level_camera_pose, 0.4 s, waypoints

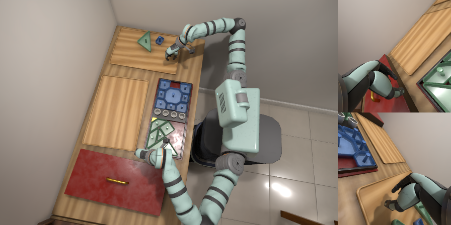R 39 900 643, -1 100 0, -98 -1 -22, 14, tips 12 21 105, 12 58 106, 6 37 63. L -94 850 69, 0 100 0, 98 0 -18, 14, tips 12 -21 105, 13 -58 105, 5 -37 62. Base. Camera 978, 3 95 31, 100 -3 0
R510725411499600500402499478014t500500500i500500500m500500500 L476713267500600500598500482014t500500500i500500500m500500500 B500500500

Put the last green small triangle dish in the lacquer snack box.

R511727434499600500402499478014t500499500m500500499
